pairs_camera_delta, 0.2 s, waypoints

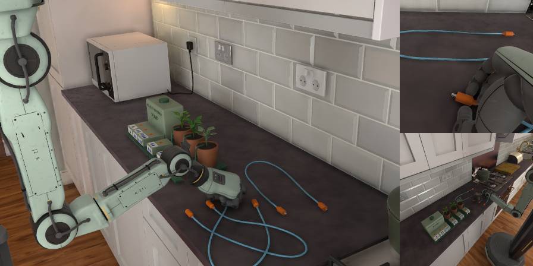R 81 203 1371, 9 63 77, 99 -2 -10, 8, tips 22 37 129, 23 76 131, 8 52 89, -13 48 80. Base. Camera 711, -6 -92 -38

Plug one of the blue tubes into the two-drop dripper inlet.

position x=+0 y=+0 z=+1 grip=-5 thumb thumb_x=+0 thumb_y=+4 thumb_z=+0 index index_x=+1 index_y=-4 index_z=+0 middle middle_x=+0 middle_y=+0 middle_z=+0 ring ring_x=+0 ring_y=+0 ring_z=+0 | base forward=+0 left=+0 turn_left=+0.0
